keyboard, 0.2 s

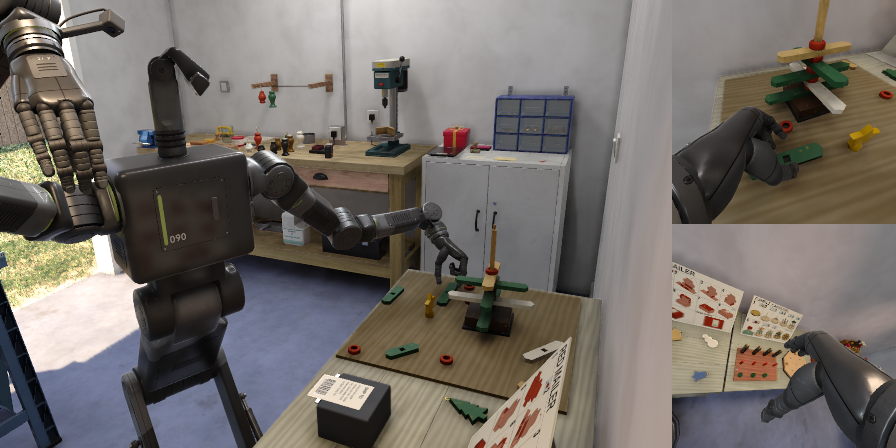R -310 136 617, 0 100 0, 60 0 -80, 96, tips 15 -12 123, 21 106 124, 4 106 125, -13 107 122, -28 104 102. L 309 684 1407, -25 83 -50, -89 0 45, 27, tips 16 -18 124, 15 -75 126, 6 -43 74, -10 -40 66, -22 -39 60. Base. Camera 739, -1 33 94, 100 4 0

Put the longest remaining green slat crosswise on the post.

L> a2 f6 w2
